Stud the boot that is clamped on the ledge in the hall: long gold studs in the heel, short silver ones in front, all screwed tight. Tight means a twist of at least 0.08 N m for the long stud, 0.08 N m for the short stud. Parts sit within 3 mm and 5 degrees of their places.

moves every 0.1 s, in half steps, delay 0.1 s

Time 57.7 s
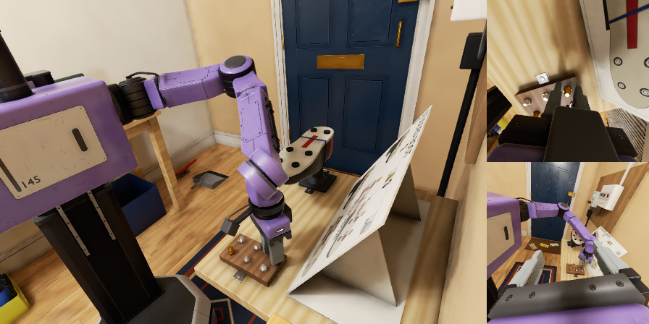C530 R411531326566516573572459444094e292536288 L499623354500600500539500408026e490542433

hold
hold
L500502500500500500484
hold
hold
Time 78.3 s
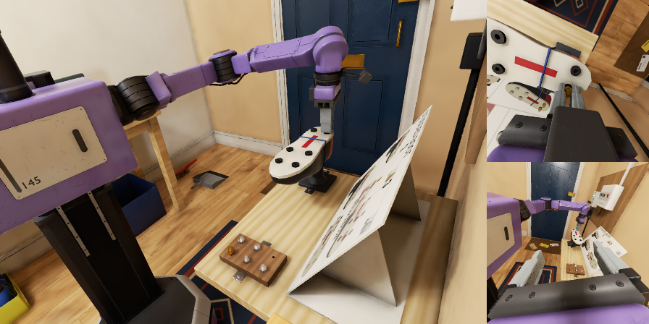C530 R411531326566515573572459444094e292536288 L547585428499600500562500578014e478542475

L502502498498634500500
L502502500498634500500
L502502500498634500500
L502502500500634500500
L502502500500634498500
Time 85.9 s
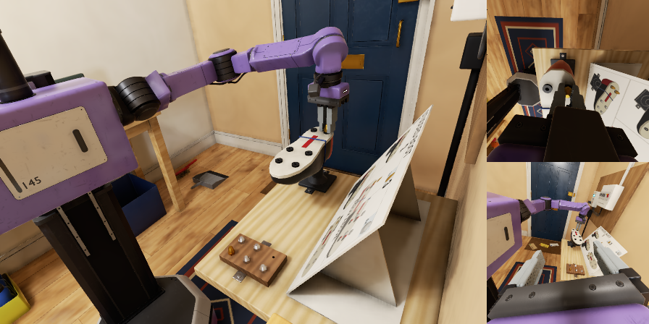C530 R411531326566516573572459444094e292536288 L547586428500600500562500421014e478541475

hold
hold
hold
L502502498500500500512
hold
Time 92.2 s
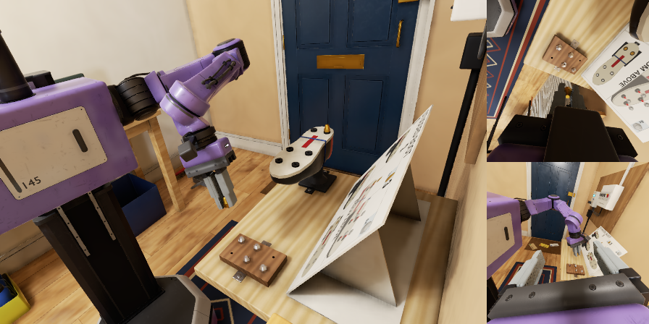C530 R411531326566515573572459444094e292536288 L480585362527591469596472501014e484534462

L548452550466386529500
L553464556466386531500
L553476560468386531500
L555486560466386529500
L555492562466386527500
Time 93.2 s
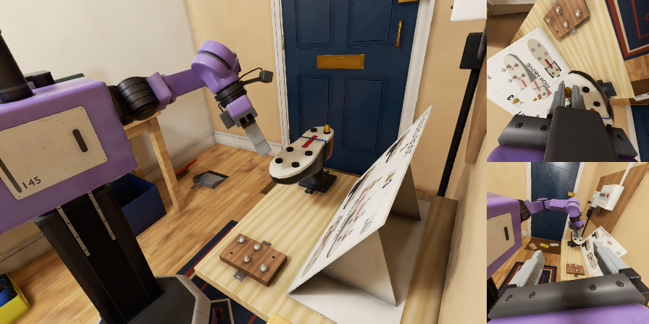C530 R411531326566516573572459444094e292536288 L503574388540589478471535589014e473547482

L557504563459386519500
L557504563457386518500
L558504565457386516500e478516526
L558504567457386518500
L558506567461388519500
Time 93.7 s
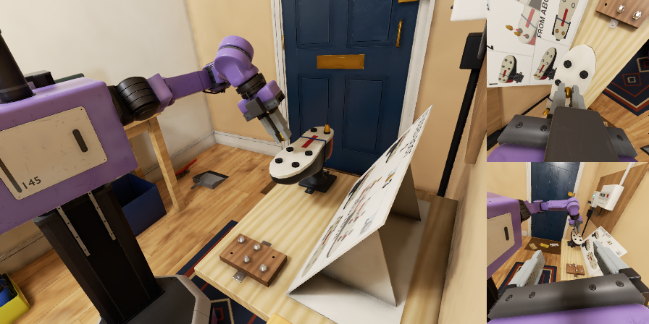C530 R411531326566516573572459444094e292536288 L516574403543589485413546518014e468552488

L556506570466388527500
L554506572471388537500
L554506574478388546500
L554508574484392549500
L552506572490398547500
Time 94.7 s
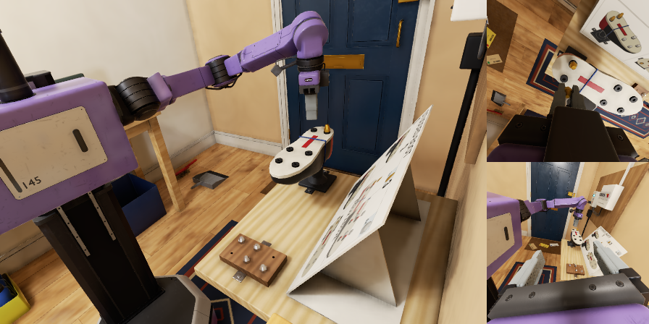C530 R411531326566516573572459444094e291536288 L538576433501600499475500403014e474546482

hold
hold
hold
hold
hold
L500520498
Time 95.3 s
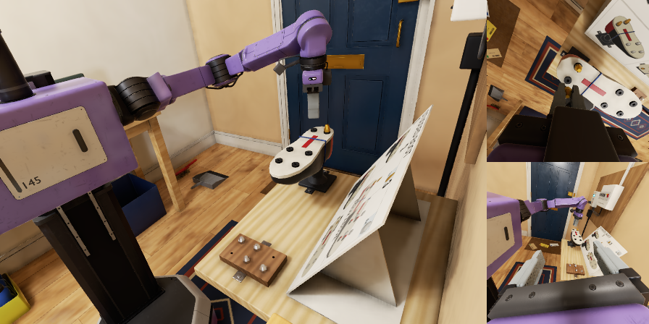C530 R411531326566516573572459444094e292536288 L539576434500600500477500403014e474546481

L500536500
L500546500500500502500
L502542500
L500532500
L500520500
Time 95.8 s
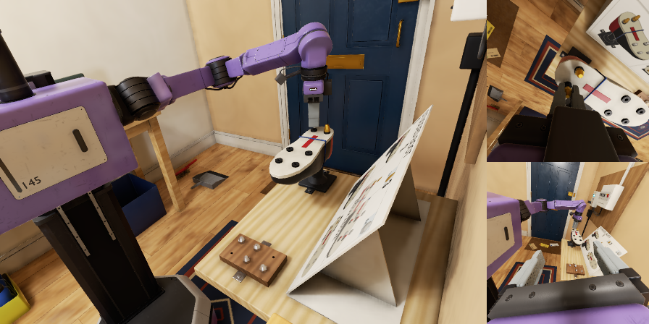C530 R411531326566516573572459444094e292536288 L539584434499600500476500403014e473547482

L500510500
L500506500498504500500
L500504500500526500500
L500504500500552500500
L500504500500584500500
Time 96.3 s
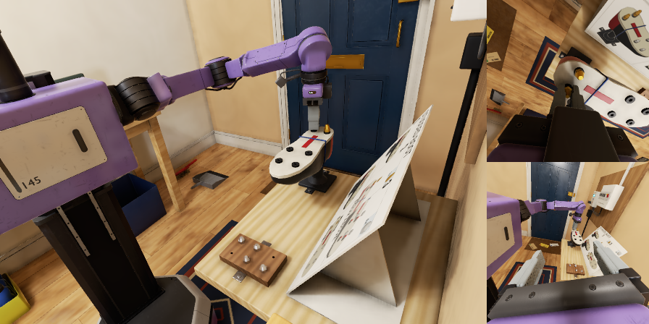C530 R411531326566516573572459444094e292536288 L539585434500600500463500407014e473547483

L500504500500606500500
L500504500500620500500
L500504500500624500500
L500504500500624500500
L500504500500624500500
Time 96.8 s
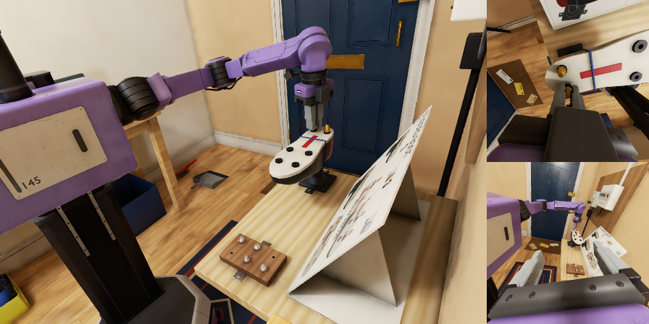C530 R411531326566515573572459444094e291536288 L539585434500600500404500472014e473548483

L500504500500624500500
L500504500500624500500
L502506500500624500500
L502506500500624500500
L502506500500624500500
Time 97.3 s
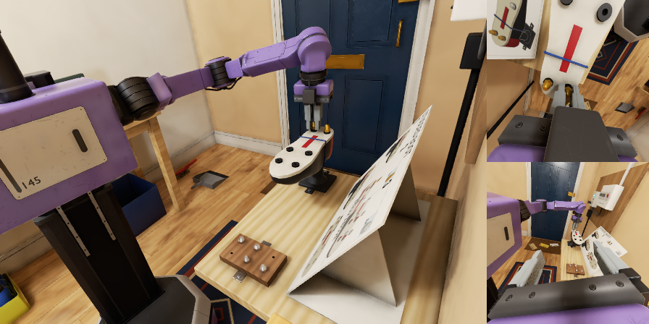C530 R411531326566515573572459444094e292536288 L538585434500600500423500564014e473547483

L502506500500624500500
L502506500500626500500
L502506500500626500500
L502506500500624500500
L502506500498624500500
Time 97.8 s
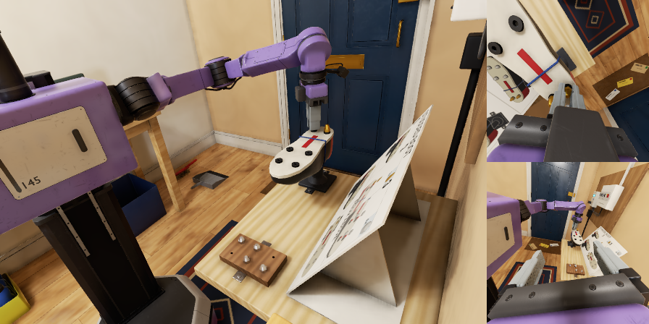C530 R411531326566515573572459444094e292536288 L538585434500600501511499599014e473548483

L502506500498624500500
L502506498500624500500
L502506498500624500500
L502506498500626500500
L502506498498626500500
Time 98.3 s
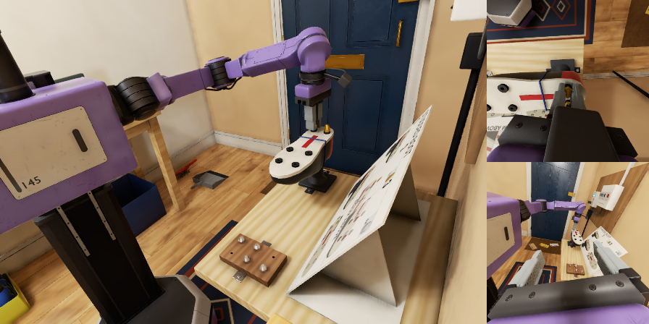C530 R411531326566516573572459444094e292536288 L539585434500600500589500546014e473548483

L502506498498624500500
L502506498500624500500
L502506498500624500500
L502506498500626500500
L500506498500622500500
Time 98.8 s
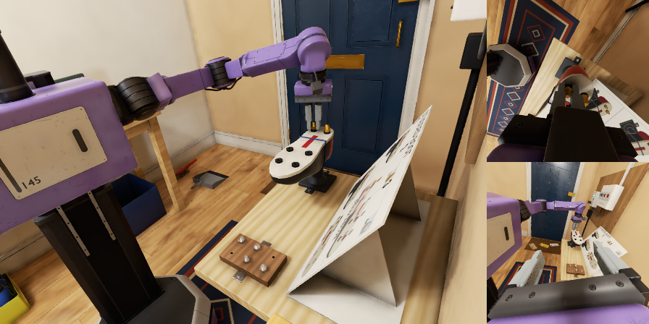C530 R411531326566516573572459444094e292536288 L539585434500600500588500452014e473548483

L500506498500612500500
L500506498500596500500
L500506498500562500500
hold
hold
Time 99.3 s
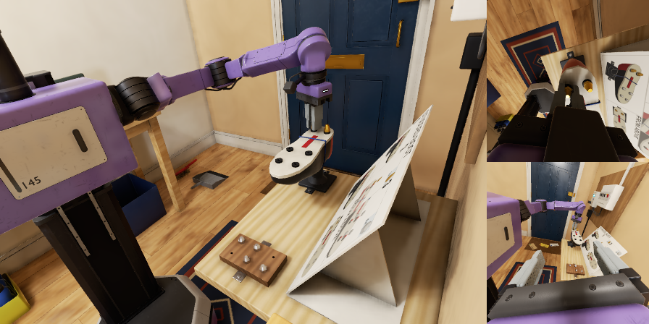C530 R411531326566516573572459444094e292536288 L539585434500600500542500409014e473548483

hold
L500502500500500500500
hold
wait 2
L500502500500500500510
hold
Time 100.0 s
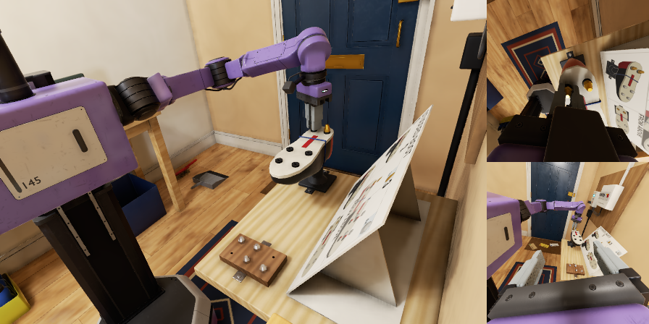C530 R411531326566516573572459444094e292536288 L539585434500600500541500409014e473548483

hold
hold
L500504498500498500500
L500504498500478500500
L500504498500450502500
L500502498500416500500
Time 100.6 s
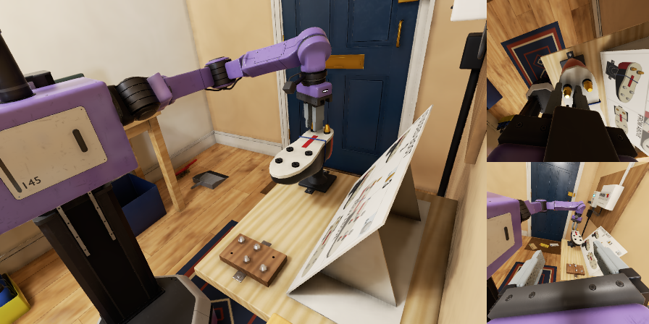C530 R411531326566516573572459444094e292536288 L539585434500600500548500412024e473548483

L500502500500392500500
L500502500500376500500
L500502500500370500500
L500502500500368500500
L500502500500368500500
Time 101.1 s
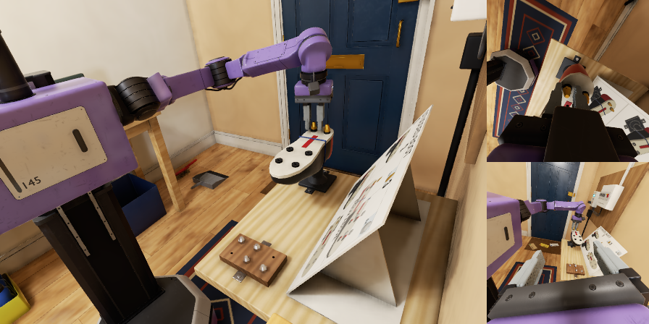C530 R411531326566516573572459444094e292536288 L539585434500600500598500482024e473548483

L500502500500368500500
L500502500500368498500
L500502500500368498500
L498502500500368500500
L500502500500370500500
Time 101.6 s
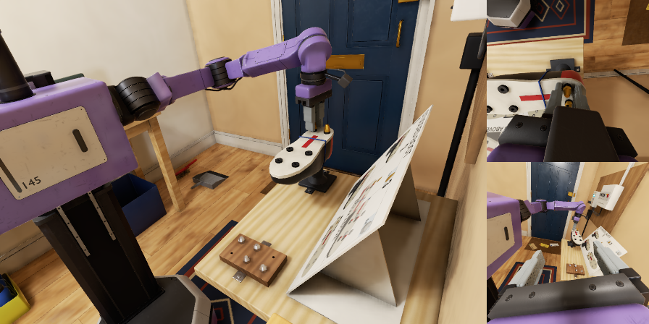C530 R411531326566516573572459444094e292536288 L539585434500600500565500576024e473548483

L500502500500370500500
L500502500500368500500
L500502500500368500500
L500502500500368500500
L500502500500368500500
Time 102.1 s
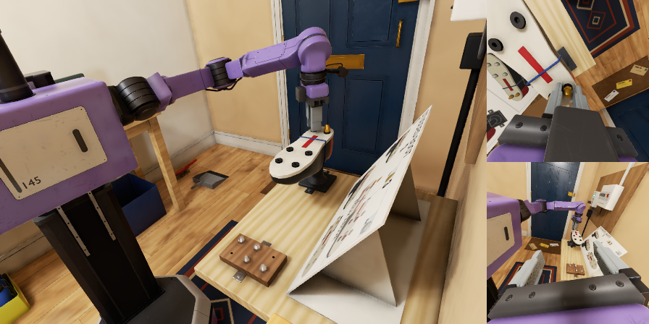C530 R411531326566516573572459444094e292536288 L539585434500600500468500595024e473548483

L500502498500368500500
L500502498500370500500
L500502500500388500500
L500502500500412500500
L500502500500444500500
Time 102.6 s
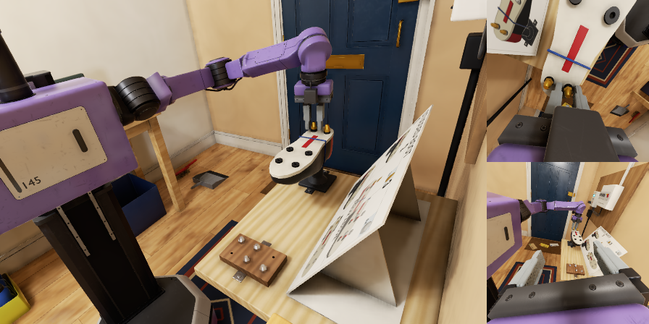C530 R411531326566516573572459444094e292536288 L539585434500600500404500527024e473548483

hold
hold
L498502500500500500486
hold
hold
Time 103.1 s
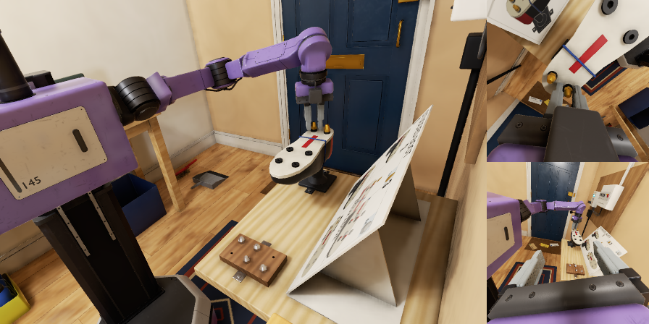C530 R411531326566516573572459444094e292536288 L539585434500600500400500509014e473548483

hold
L500502500500502500500
L502502500500522500500
L502502500500548500500
L502502500500582500500
L502502500500608500500
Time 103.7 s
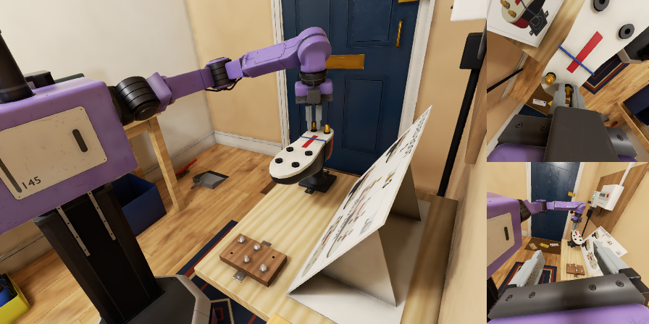C530 R411531326566515573572459444094e292536288 L539585434500600500404500528014e473548483

L502502500500626500500
L502502500500632500500
L502502500500632500500
L502502500500632498500
L502502500500632498500
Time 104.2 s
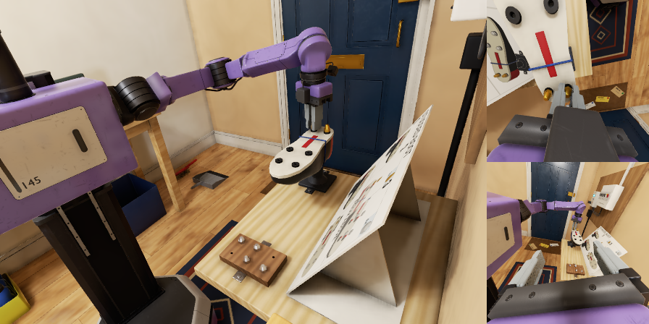C530 R411531326566516573572459444094e292536288 L538585434499600500469500595014e473548483

L502502500500632498500
L502504500500632500500
L502504500500634500500
L502504498500634500500
L502504498500632500500
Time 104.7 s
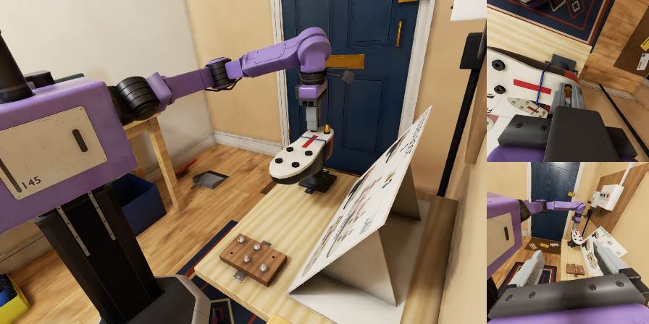C530 R411531326566515573572459444094e292536288 L539585434500600500567500575014e473548483

L502504498500632500500
L502504498500632500500
L502504498500634500500
L502504498500634500500
L500504498500632500500
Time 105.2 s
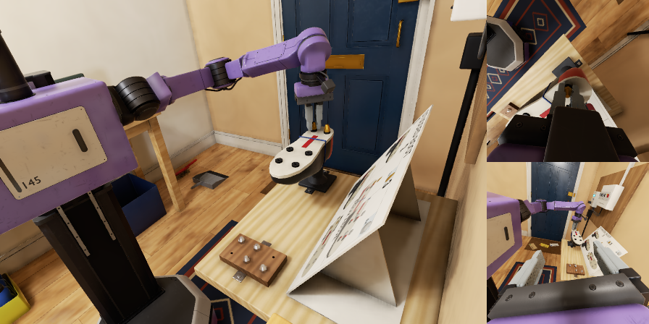C530 R411531326566516573572459444094e292536288 L539585434500600500598500480014e473548483

L500504498500630500500
L500504498500614500500
L500504498500590500510
L500502498500556500500
L500502498500528500500
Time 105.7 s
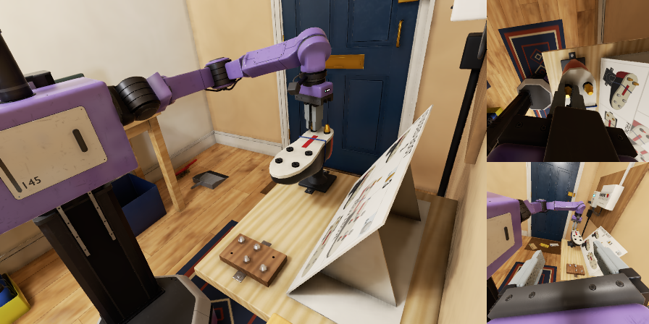C530 R411531326566516573572459444094e291536288 L539585434500600500548500412024e473548483

L500502500
L500502500500500500500
L500502500500478500500
L500502500500450500500
L500502500500416500500
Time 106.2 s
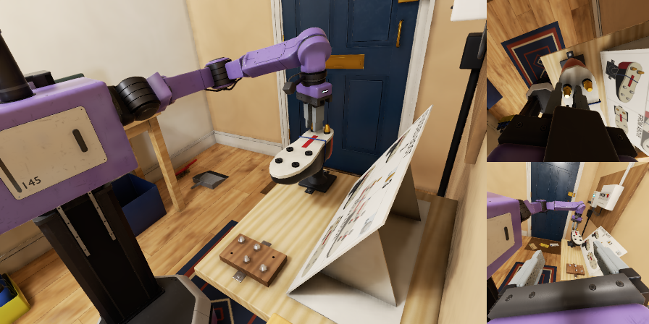C530 R411531326566516573572459444094e291536288 L539585434500600500548500412024e473548483

L500502500500392500500
L500502500500376500500
L500502500498370500500
L500502500498368500500
L500504500500368500500
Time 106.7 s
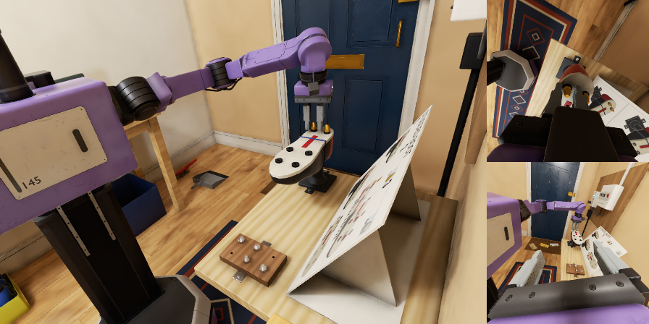C530 R411531326566516573572459444094e292536288 L539585434500600500598500482024e473548483

L500504500500368500500
L500502500500368500500
L500502500500368500500
L500502500500368500500
L500502500500368500500
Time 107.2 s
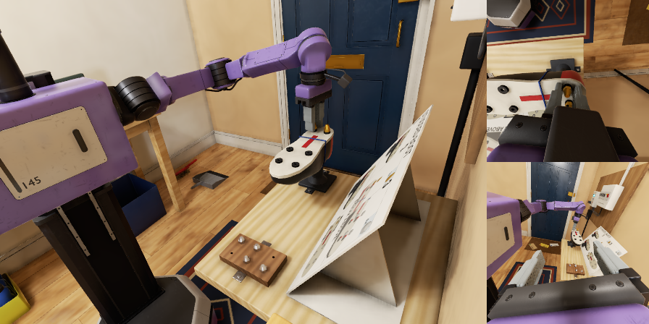C530 R411531326566516573572459444094e292536288 L539585434500600500565500576024e473548483

L500502498500370500500
L500502500500370500500
L500502500500368500500
L500502500500368500500
L500502500500368500500
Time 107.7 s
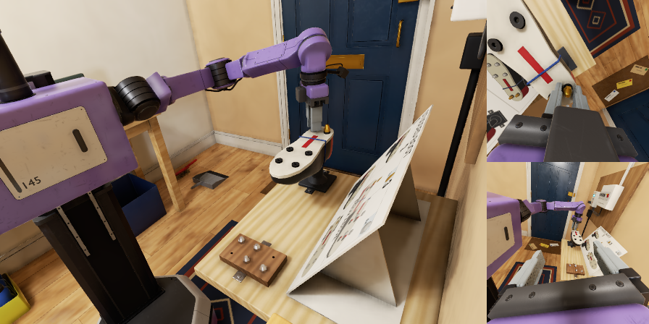C530 R411531326566516573572459444094e292536288 L539585434500600500468500595024e473548483

L500502500500368500500
L500502500500370500500
L498502498500388500500
L500502498500412500500
L500502500500444500500
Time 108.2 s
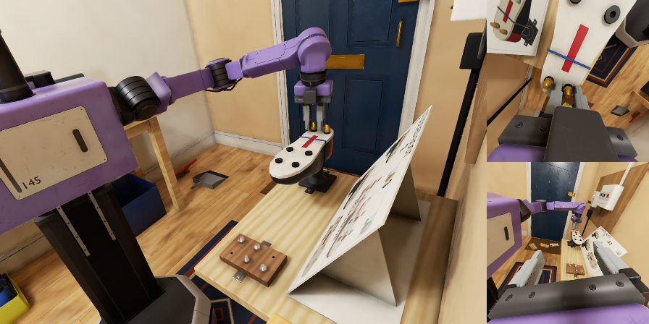C530 R411531326566516573572459444094e292536288 L539585434500600500404500527024e473549483

L500502500
hold
L500502500500500502486
L500502500
hold
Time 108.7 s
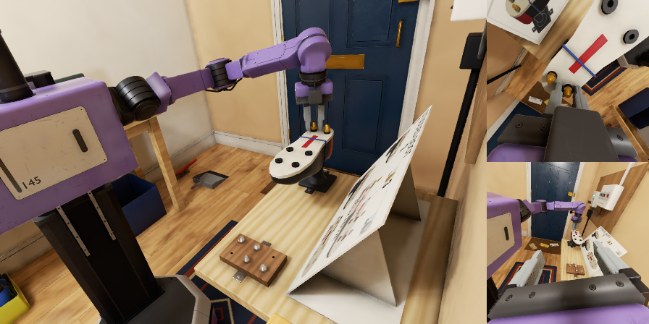C530 R411531326566516573572459444094e292536288 L539585434500600500400500509014e473548482

hold
hold
L500502500500500498496
L500502500500500498505
hold
L500502500500500500500
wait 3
L502502498500526500500
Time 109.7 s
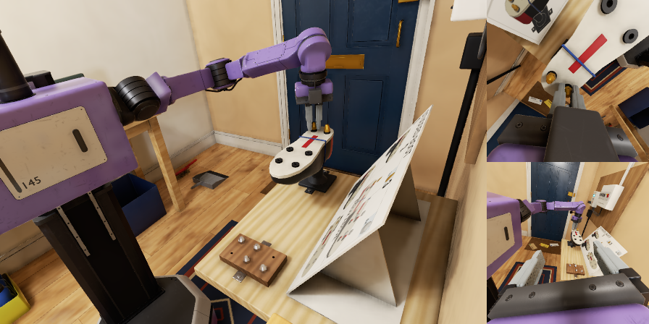C530 R411531326566516573572459444094e292536288 L539585434500600500400500510014e473549483

L502502498500556500500
L502504500500592500500
L500504500500614500500
L500504500500626500500
L500504500500630500500
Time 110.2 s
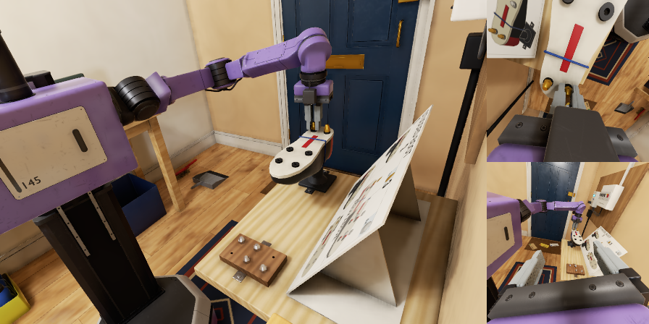C530 R411531326566515573572459444094e292536288 L539585434500600500423500563014e473549483

L502504500500632500500
L502504500500632500500
L502504500500632500500
L502504498500632500500
L502504498500632500500
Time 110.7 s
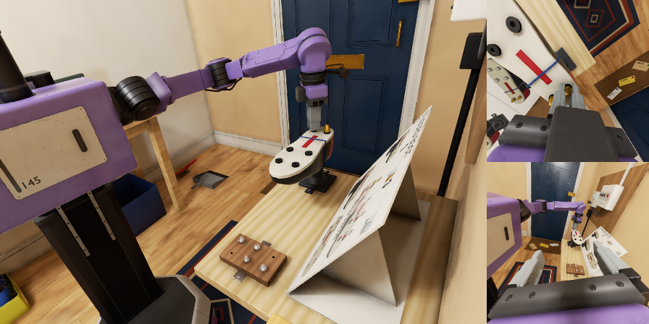C530 R411531326566515573572459444094e292536288 L539585434500600500515500599014e473548483

L502504498500632500500
L502504500500632500500
L502504500500632500500
L502504500498630500500
L502504500498630500500
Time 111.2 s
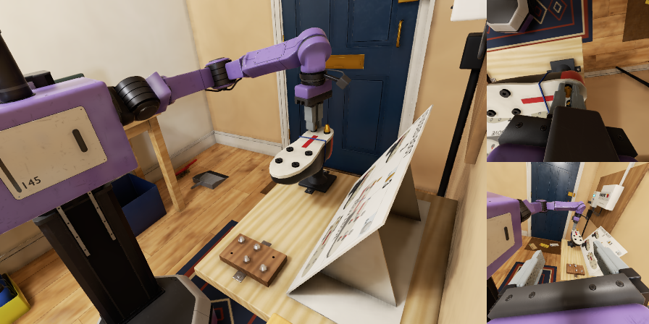C530 R411531326566515573572459444094e292536288 L539585434500600500593500537014e473548483

L500504498500632500500
L500504498500632500500
L502504498500632500500
L500504498500628500500
L500504500500608500500
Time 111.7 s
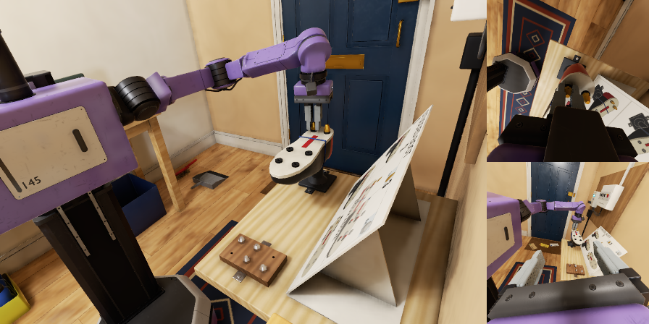C530 R411531326566516573572459444094e292536288 L539585434500600500579500439014e473548483

L500504500500584500510
L500504500500548500500
L500502498500522500500
hold
L500502500500492500500
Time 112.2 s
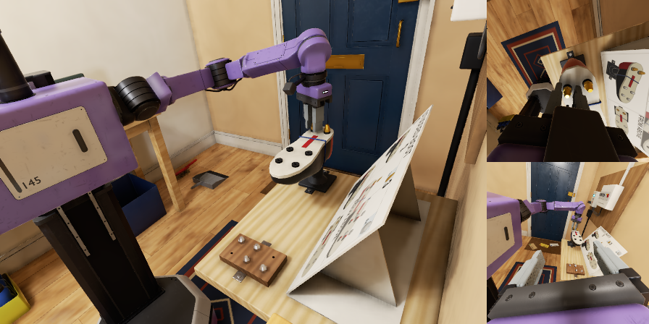C530 R411531326566516573572459444094e291536288 L539586434500600500541500409024e473548483

L500502500500452500500
L502502500500410500500
L500502500500380500500
L500502500500370500500
L500502500500368500500
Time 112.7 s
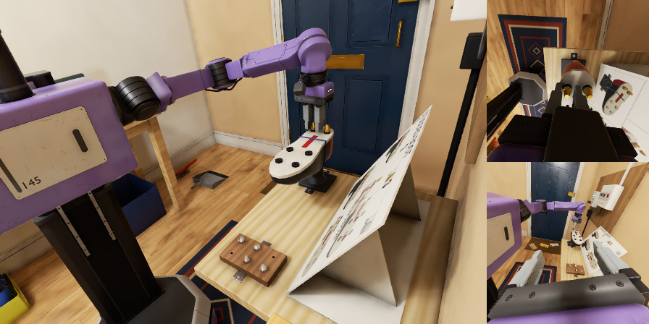C530 R411531326566516573572459444094e292536288 L539586434500600500583500445024e473548483

L500502500500366500500
L500502500500366500500
L500502500500368500500
L500502500500368498500
L500502500500368498500
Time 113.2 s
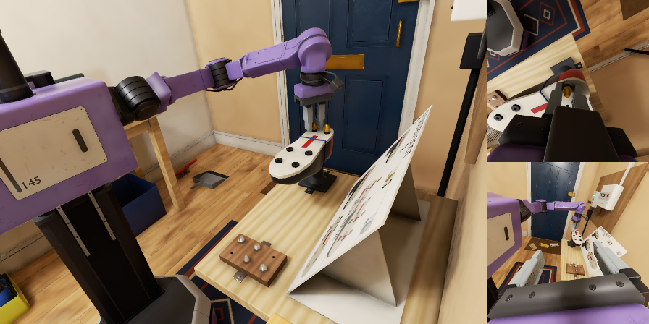C530 R411531326566516573572459444094e292536288 L539585434500600500590500545024e473549483

L500502500500368500500
L500502498500368500500
L500502498500366500500
L500502500500366500500
L500502500500368500500
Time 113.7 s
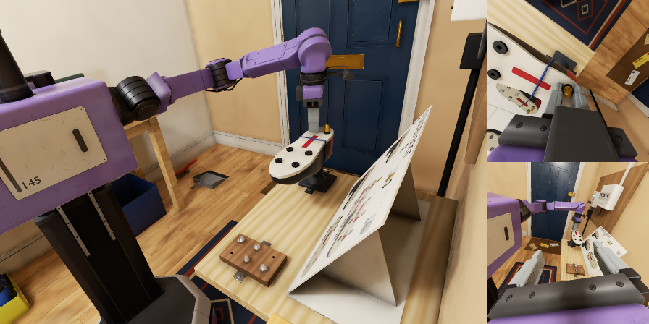C530 R411531326566516573572459444094e292536288 L539585434500600500506500600024e473549483

L500502500500368500500
L500502500500368500500
L500502500500368500500
L500504500500368500500
L500502500500368500500
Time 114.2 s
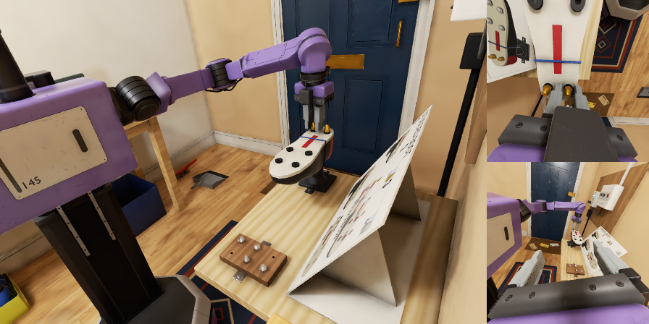C530 R411531326566516573572459444094e292536288 L539585434500600500417500555024e473549483

L500502500500366500500
L500502500500366500500
L500504500500368500500
L500502498500372500500
L500502498500390500500
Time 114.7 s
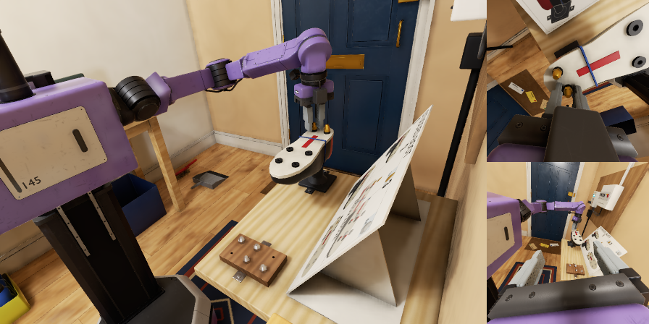C530 R411531326566516573572459444094e292536288 L539586434500600500410500456024e473549483

L500502500500416500500
L500502500500450500500
hold
hold
L500502500500500500486
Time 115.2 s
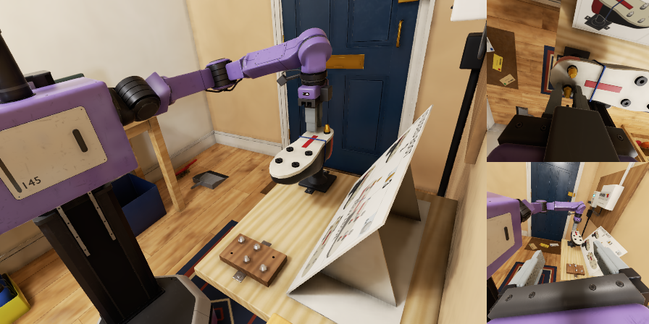C530 R411531326566516573572459444094e292536288 L539586434500600500442500418024e473549482

hold
hold
hold
L500502500500508500500
L500502500500544500500
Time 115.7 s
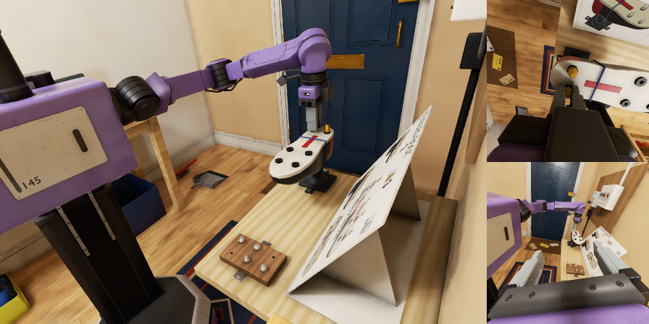C530 R411531326566516573572459444094e292536288 L539586434500600500441500419014e473549482

L500502500500588500500
L500502500500618500500
L500502500500628500500
L500502500500632500500
L500502500500632500500
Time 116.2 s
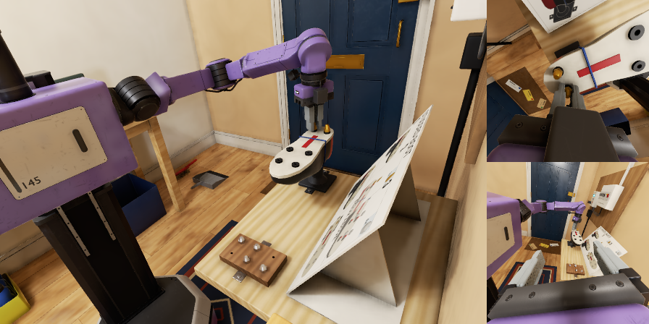C530 R411531326566515573572459444094e292536288 L539586434500600500400500490014e473549483

L500502500500632500500
L502502500500632500500
L502502500500634500500
L502502500500634500500
L502502500500632500500
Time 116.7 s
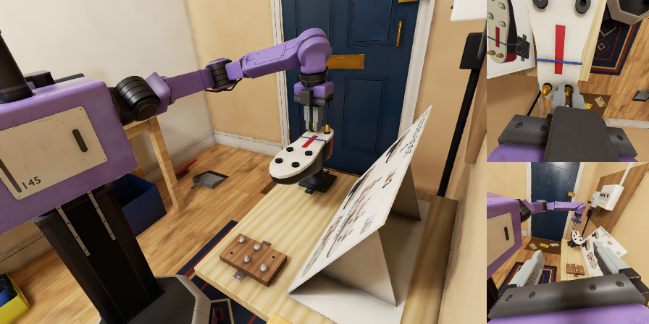C530 R411531326566515573572459444094e292536288 L538586434500600500442500581014e473549483

L502502500500632500500
L502502500500632500500
L502502500500634498500
L502502500500634498500
L502502500500632500500
